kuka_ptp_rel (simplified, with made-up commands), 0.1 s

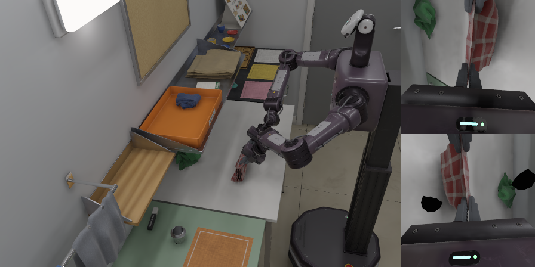R joints 81 19 -115 97 -30 -39 56, 526 54 129, 57 31 -76, 80 -1 60, 3. L joints 74 52 -105 111 -33 -44 37, 526 161 126, 60 -7 -80, -80 0 -60, 4. Torso joints 830. Base. Camera 258 1483 1324, 27 -76 -59, -96 -28 -8

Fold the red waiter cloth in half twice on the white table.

R: PTP_REL {A1 -0.17, A2 -0.29, A3 -1.59, A4 0.73, A5 2.11, A6 -1.76, A7 -0.36}
R: GRIP(0.0)
L: PTP_REL {A1 -0.58, A2 0.50, A3 -1.42, A4 0.75, A5 3.40, A6 -1.33, A7 -2.01}
L: GRIP(0.3)
